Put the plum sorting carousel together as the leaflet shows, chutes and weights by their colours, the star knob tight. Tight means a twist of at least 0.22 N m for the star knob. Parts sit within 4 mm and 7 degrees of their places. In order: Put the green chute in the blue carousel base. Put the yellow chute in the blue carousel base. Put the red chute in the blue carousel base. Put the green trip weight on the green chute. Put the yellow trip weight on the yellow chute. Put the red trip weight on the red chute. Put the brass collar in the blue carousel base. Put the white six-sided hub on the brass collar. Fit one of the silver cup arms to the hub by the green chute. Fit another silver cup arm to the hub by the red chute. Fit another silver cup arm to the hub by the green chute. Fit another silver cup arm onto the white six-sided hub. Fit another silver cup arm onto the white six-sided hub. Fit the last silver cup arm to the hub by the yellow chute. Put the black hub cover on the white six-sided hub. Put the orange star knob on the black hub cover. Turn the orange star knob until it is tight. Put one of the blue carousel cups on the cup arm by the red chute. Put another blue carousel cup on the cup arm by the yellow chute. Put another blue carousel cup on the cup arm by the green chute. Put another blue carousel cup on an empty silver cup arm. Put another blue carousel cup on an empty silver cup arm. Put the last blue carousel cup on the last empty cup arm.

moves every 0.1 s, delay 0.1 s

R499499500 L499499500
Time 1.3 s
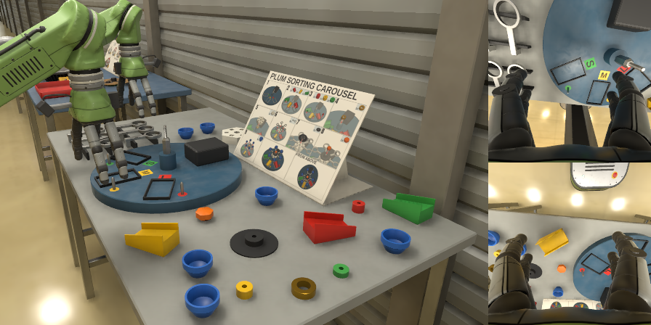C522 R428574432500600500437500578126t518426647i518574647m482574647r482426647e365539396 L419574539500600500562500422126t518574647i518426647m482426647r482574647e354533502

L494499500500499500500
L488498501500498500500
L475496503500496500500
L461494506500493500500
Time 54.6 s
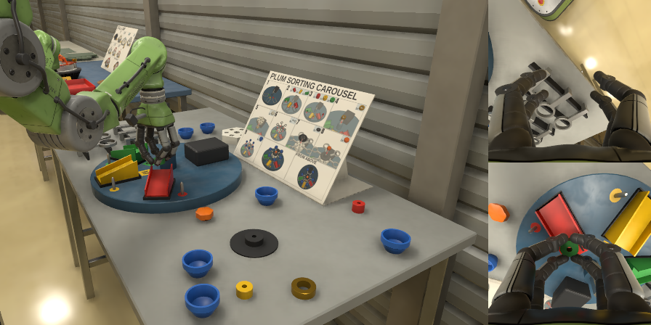C522 R439594492501600499412501547002t518491644i518509644m482509644r482491644e421548420 L349595556500600500401500516072t518544646i518456647m482456646r482544647e365551482

R446499542
R446499542
R446500542
R448503541
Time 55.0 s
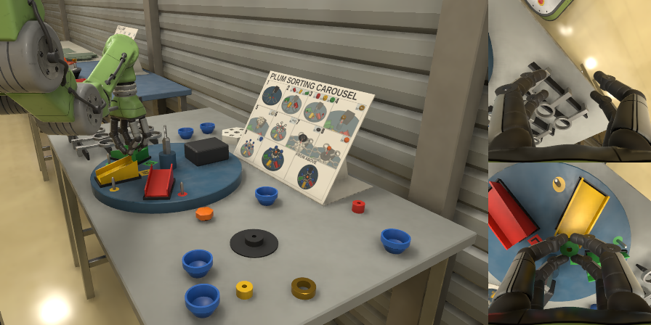C522 R416594509500600499412501547001t518491644i518509644m482509644r482491644e416545436 L349595556500600500401500516072t518544646i518456647m482456646r482544647e365551482

R453505537
R465506527
R478506516
R490504506
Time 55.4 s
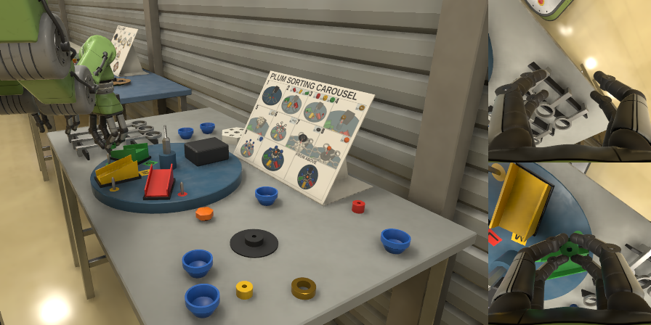C522 R399597523500600499412501547001t519491644i518509644m482509644r482491644e410540447 L349595556500600500401500516072t518544646i518456647m482456646r482544647e365551482

R497501501
hold
hold
hold
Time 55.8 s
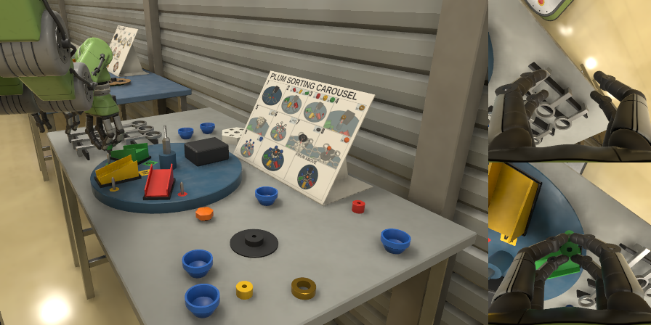C522 R398597524500600500412500547001t518491644i518508644m482509644r482491644e410540447 L349595555500600500401500516072t518544646i518456647m482456646r482544647e365551482

hold
hold
hold
hold
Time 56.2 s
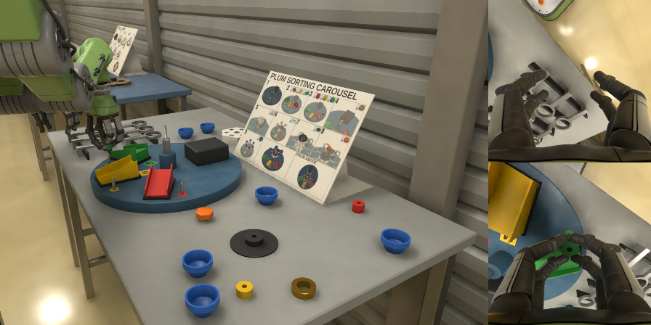C522 R398597524500600500412500547001t519491644i518508644m482509644r482491644e410540447 L349595556500600500401500516072t518544646i518456647m482456646r482544647e365551482

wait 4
R500504498
R500508498
R500513498
R500514499
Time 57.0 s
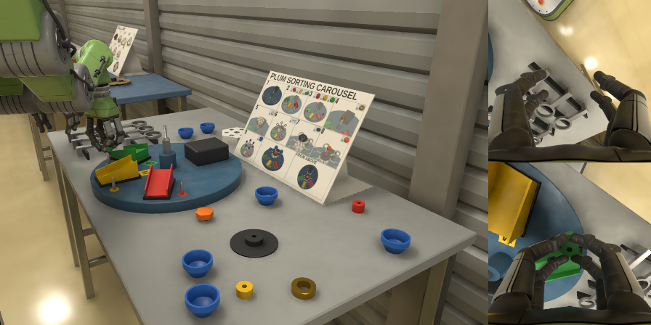C522 R398600524500600500412500547001t519491644i518508644m482509644r482491644e410541447 L349595556500600500401500516072t518544646i518456647m482456646r482544647e365551482

R500517499
R500517499m501493497r501506498
R500516499
R500512499
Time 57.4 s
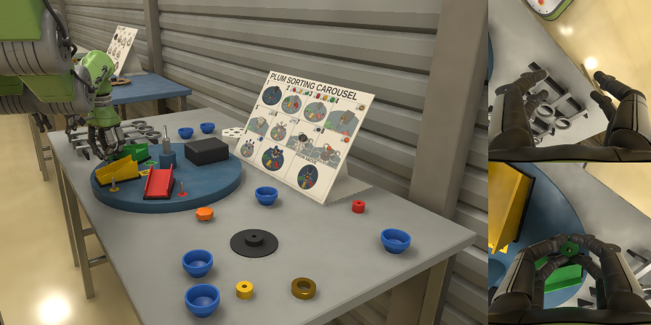C522 R398607524500600500412500547001t519491644i518508644m482509644r482491644e410542447 L349595556500600500401500516072t518544646i518456647m482456646r482544647e365551482

R500506498
hold
hold
Rt500502499i500497499m500497499r500503499
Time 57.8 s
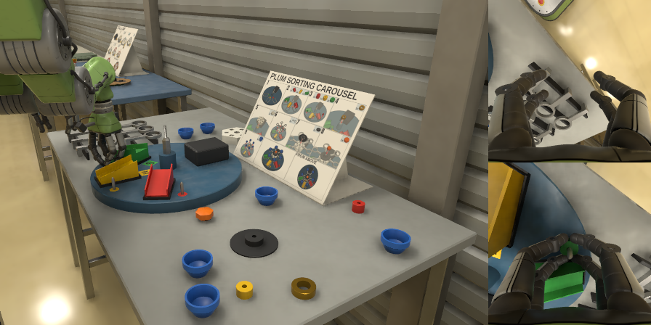C522 R398610524500600500412500547002t519491644i518509644m482509644r482491645e410542447 L349595556500600500401500516072t518544646i518456647m482456646r482544647e365551482

R500499499t500499500i500499500m500499500r500500501
Ri500501500m500501500r500499500
Rt500498500i500502500m500502500r500498500
R500499499t500498500i500503500m500502500r500498500
Rt500497500i500503500m500503500r500497500
Rt500489501i500511501m500511501r500489501
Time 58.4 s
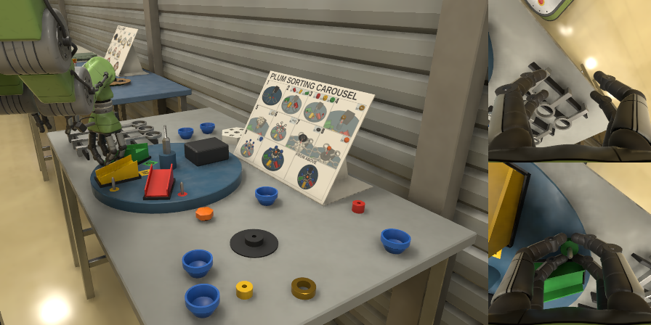C522 R398610524500600500412500547007t519488645i518511645m482511645r482488645e410542447 L349595556500600500401500516072t518544646i518456647m482456646r482544647e365551482

Rt500488501i500515501m500513501r500487501
Rt500491501i500511501m500511501
Rt500496501i500506501m500506501r500493501
Rt500495501i500504501m500506501r500492501
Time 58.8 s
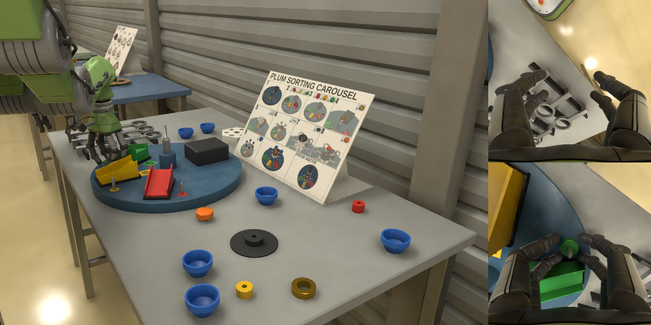C522 R398610524500600500412500547031t519476646i518524646m482523646r482477646e410542447 L349595556500600500401500516072t518544646i518456647m482456646r482544647e365551482

R500499499t500490501i500509501m500510501r500486501
R500495498t500489500i500510500m500511500r500483500
R500488498i500508500m500508500r500485500
R500477499r500495500
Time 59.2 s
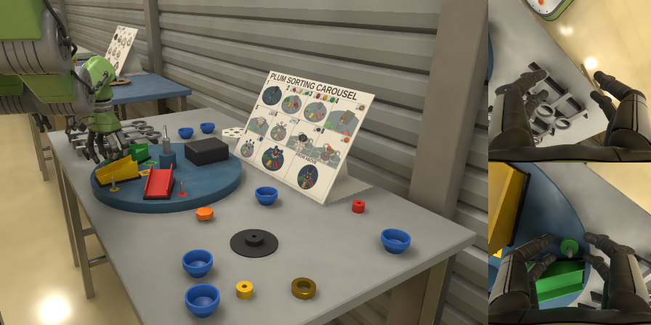C522 R398608524500600500412500547050t519466647i518532647m482533646r482463647e410542447 L349595556500600500401500516072t518544646i518456647m482456646r482544647e365551482

R502465498r500502500
R508463495r500505500
R521474490
R536487483499501499500
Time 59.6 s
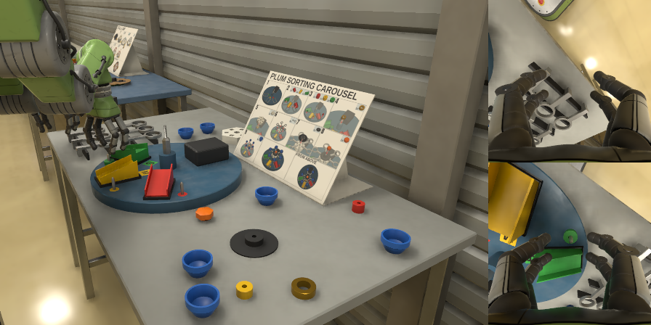C522 R401596523499600501412499547054t519464646i518535646m482535646r482463646e411541445 L349595556500600500401500516072t518544646i518456647m482456646r482544647e365551482

R549495476499502500500
R556499470499502500500
R558500466499502500500
R557500464499502499500
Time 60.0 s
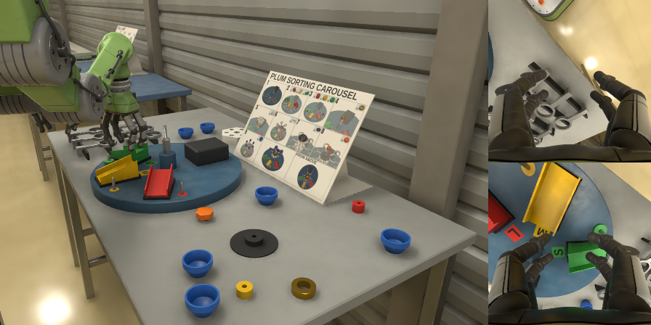C522 R421593513499600500413499549055t519464646i518535646m482535646r482464646e419545435 L349595556500600500401500516072t518544646i518456647m482456646r482544647e365551482

R555501461499502499500
R553501458499502499500
R551501456499502499500
R549501454499502499500
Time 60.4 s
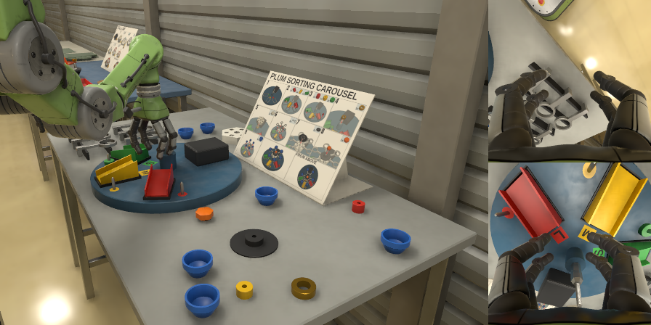C522 R443593497499600500414499551055t519464646i518535646m482535646r482464646e425548423 L349595556500600500401500516072t518544646i518456647m482456646r482544647e365551482

R547502452499503499500
R545503450
R542505448499502500500
R540507446499502500500
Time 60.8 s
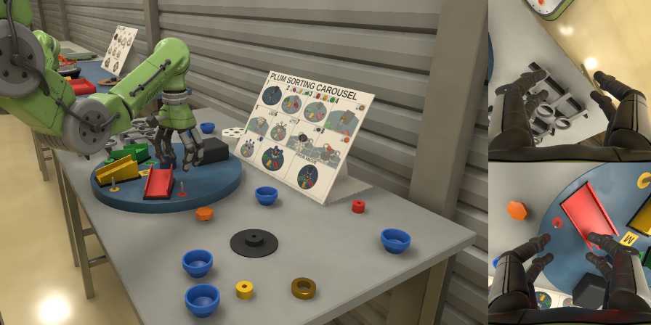C522 R462594478499600500416499554055t519464646i518535646m482535646r482464646e425550411 L349595556500600500401500516072t518544646i518456647m482456646r482544647e364551482

R538508445500502499500
R536509443499502499500
R533509442499502499500
R531508440499502499500
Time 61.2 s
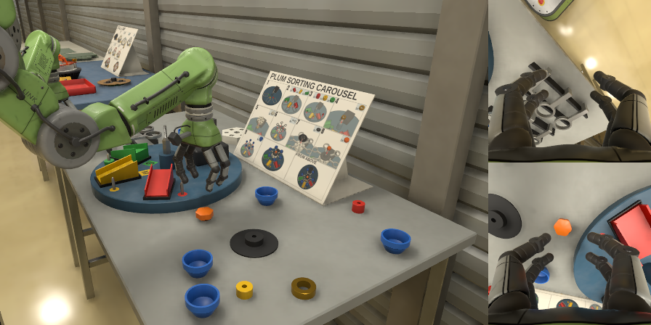C522 R478598456499600501417499556055t519464646i518535646m482535646r482464646e423551403 L349595556500600500401500516072t518544646i518456647m482456646r482544647e365551482

R529508439499502499500
R526508438499502499500
R523508438499502499500
R521508437499502499500
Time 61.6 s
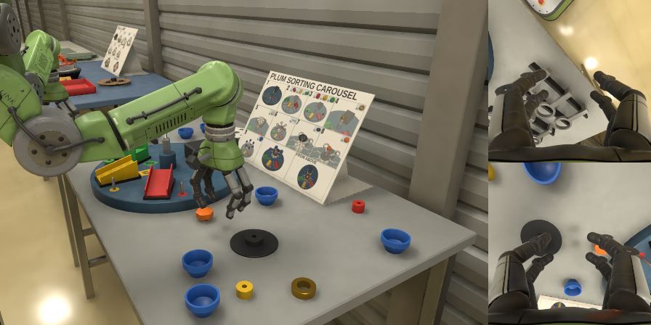C522 R489601431499600501419499558055t519464646i518535646m482535646r482464646e420551399 L349595555500600500401500516072t518544646i518456647m482456646r482544647e365551482

R519508436499502499500
R516508437499502500500
R512508439498502500500
R509507448
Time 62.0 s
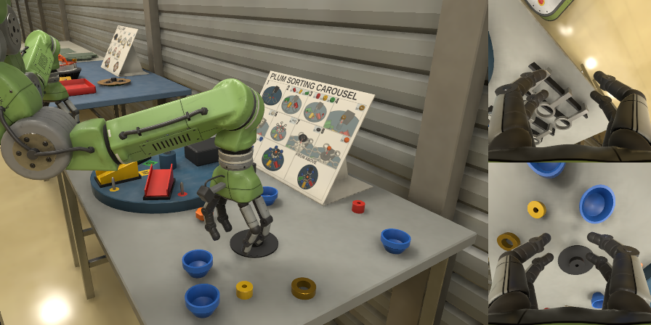C522 R497604406499600502420498560055t519464646i518535646m482535646r482464646e422551398 L349595555500600500401500516072t518544646i518456647m482456646r482544647e365551482

R505505462499501499500
R503503478
R501501490
hold
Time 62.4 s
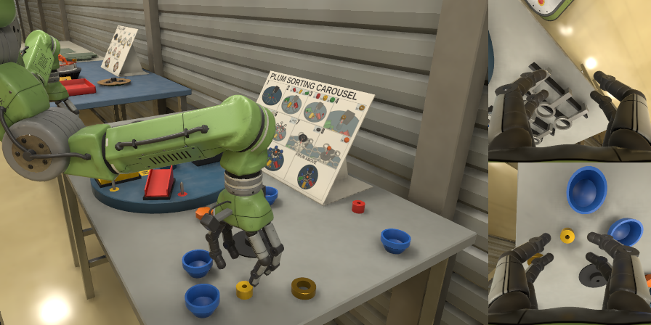C522 R499606392500600501421499561055t519464646i518535646m482535646r482464646e423551397 L349595555500600500401500516072t518544646i518456647m482456646r482544647e365551482

hold
hold
hold
hold
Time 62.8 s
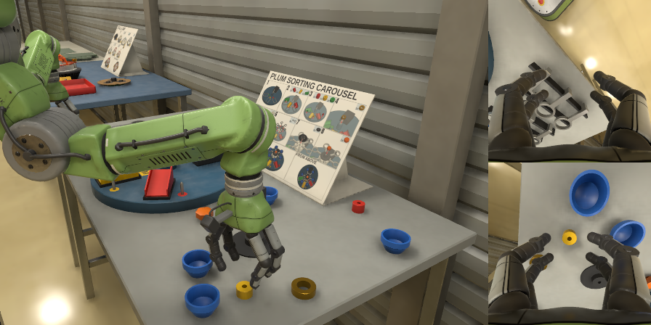C522 R499606392500600500421500561055t519464646i518535646m482535646r482464646e423551397 L349595555500600500401500516072t518544646i518456647m482456646r482544647e365551482

hold
R499500500
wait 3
R500507500t500505500i500495500m500495500r500505500
R500516500500501500500t500510500i500490500m500490500r500511500
R499522500t500512500i500488500m500488500r500512500
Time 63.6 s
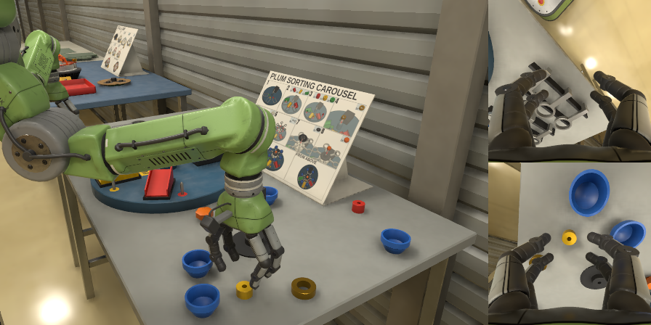C522 R499608392500600500421500561050t519467646i518533647m482533646r482466647e423552397 L349595555500600500401500516072t518544646i518456647m482456646r482544647e365551482

R499523500t500512500i500488500m500488500r500512500
R500517500t500512500i500488500m500488500r500512500
R499510499t500512500i500488500m500488500r500512500
R499504499t500501500i500498500m500498500r500502500
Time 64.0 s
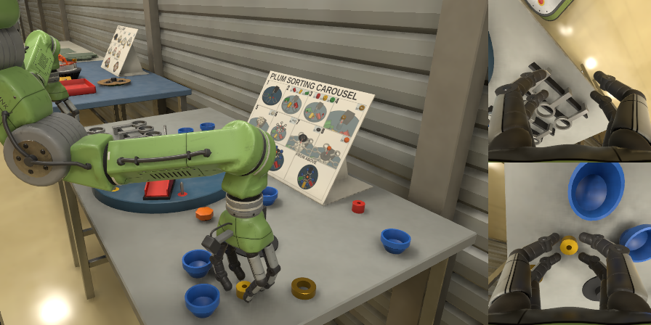C522 R499616392500600500421500562020t519482646i518519647m482519647r482481647e422554397 L349595555500600500401500516072t518544646i518456647m482456646r482544647e365551482

Rt500505498i500492497m500493497r500508497
Rt500503500i500496500m500496500r500504500
R499498500t500503499i500496499m500496499r500504499
R499495500t500504499i500494498m500494498r500506498
